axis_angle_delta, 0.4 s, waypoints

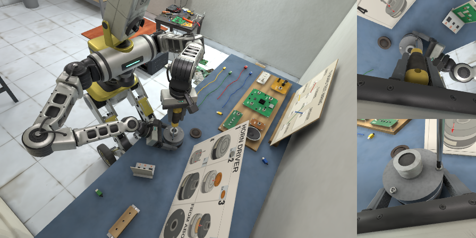R 440 -51 804, 56 66 -50, 76 -65 0, 92. L 461 -79 991, 0 -1 -100, -54 -84 1, 32. Base. Camera 749 -440 1538, -39 51 -77, 71 69 10

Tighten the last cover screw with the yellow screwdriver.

right gripper: 8.8
left position: -0.1 -0.2 0.2; rotation: 0.01 0.01 1.00 40.0; gripper: 1.8
base: 0.0 0.0 0.0
